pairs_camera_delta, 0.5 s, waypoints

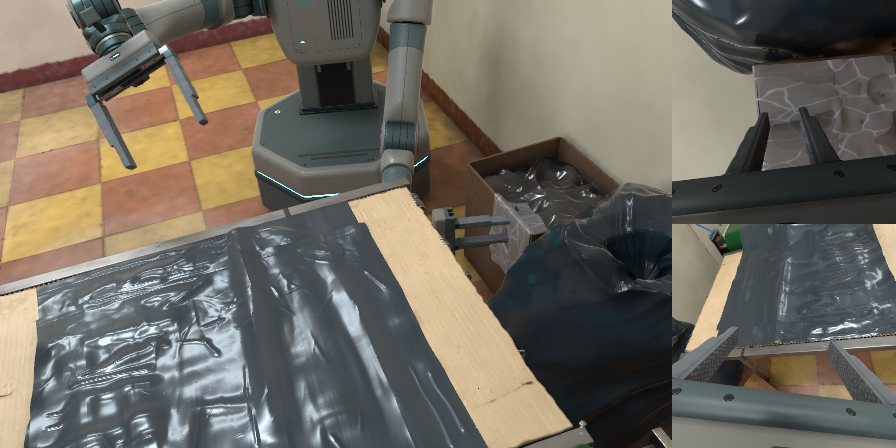R -275 -136 1045, 48 86 -14, -86 50 12, 128. L 397 12 1553, 99 -10 -3, 10 80 59, 42. Camera 1327, -10 -77 -64

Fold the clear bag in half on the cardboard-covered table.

R: position x=+0 y=+0 z=+0 | L: position x=+4 y=-2 z=+0 rotation rx=+0.0 ry=+0.1 rz=-0.1
